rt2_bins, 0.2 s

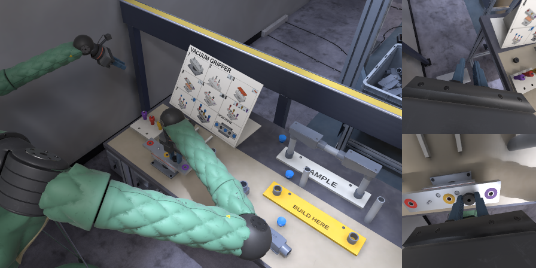R 586 -271 83, 0 0 -100, -10 -99 0, 26. L 898 221 158, 55 -45 -70, -62 -78 1, 19. Camera -143 -794 1153, 60 34 -72, 49 -87 0

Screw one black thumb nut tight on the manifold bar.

0 128 128 128 128 128 45 254 128 128 128 128 128 128 210
